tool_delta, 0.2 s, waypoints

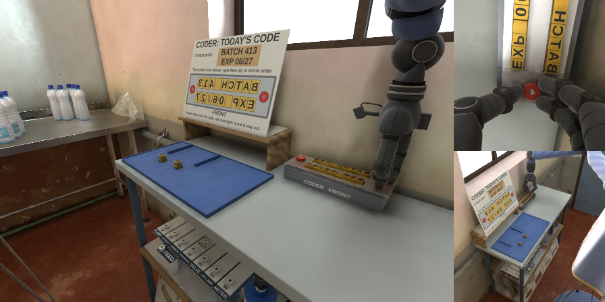R 356 251 465, 0 100 1, 68 0 73, 19, tips 0 -20 177, 15 22 178, -15 20 178. Base. Camera 320, -1 36 93, 100 2 0

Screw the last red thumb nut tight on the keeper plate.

R500501505499500501481t500527487i500479492m500479491 B500500500
